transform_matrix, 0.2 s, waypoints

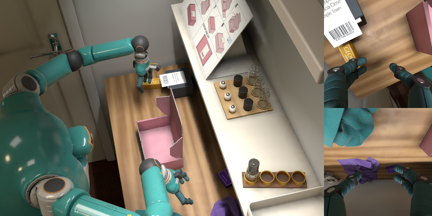R 444 -247 153, 50 -10 -86, 20 98 0, 72, tips 0 -45 145, 12 44 147, -12 44 147. L 512 328 109, -5 -8 -100, -66 -74 9, 51, tips 0 35 145, 12 -33 146, -12 -33 146. Base. Camera 140 -930 1595, 21 58 -79, 91 -40 -6
right matrix: -0.846 0.195 0.497 0.444 0.166 0.981 -0.103 -0.247 -0.507 -0.004 -0.862 0.153; gripper: 0.072; thumb: 0.000 -0.045 0.145; index: 0.012 0.044 0.147; middle: -0.012 0.044 0.147
left matrix: 0.746 -0.664 -0.047 0.512 -0.665 -0.742 -0.077 0.328 0.016 0.089 -0.996 0.109; gripper: 0.051; thumb: 0.000 0.035 0.145; index: 0.012 -0.033 0.146; middle: -0.012 -0.033 0.146
base: 0.000 0.000 0.000

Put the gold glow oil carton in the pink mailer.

right matrix: -0.846 0.195 0.496 0.444 0.166 0.981 -0.102 -0.247 -0.506 -0.004 -0.863 0.152; thumb: 0.000 -0.046 0.145
left matrix: 0.844 -0.529 -0.086 0.535 -0.530 -0.848 0.003 0.364 -0.074 0.043 -0.996 0.105; gripper: 0.059; thumb: 0.000 0.038 0.145; index: 0.012 -0.037 0.146; middle: -0.012 -0.037 0.146
